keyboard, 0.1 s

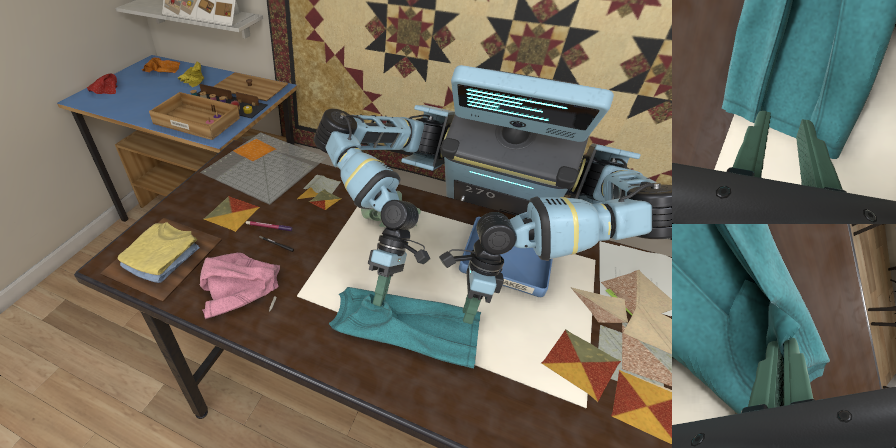R 93 841 646, -23 78 -58, -45 -61 -65, 3. L 292 828 597, -15 95 -28, 23 30 92, 26. Base. Camera 900, -1 68 74, 100 1 0

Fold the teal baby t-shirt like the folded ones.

R> d1 f2 w3 k1 e1 x3
